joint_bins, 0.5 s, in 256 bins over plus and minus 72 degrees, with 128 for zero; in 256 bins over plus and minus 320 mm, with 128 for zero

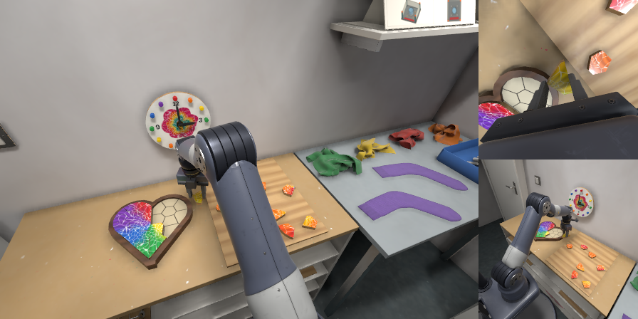R joints -9 52 63 0 65 33, 612 88 77, 0 -1 -100, -40 -92 1, 43. Torso joints 472. Base. Camera 22 125 709, 73 -26 -63, -34 -94 0

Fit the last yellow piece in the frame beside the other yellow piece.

108 121 142 128 120 176 77 128 128 128 128
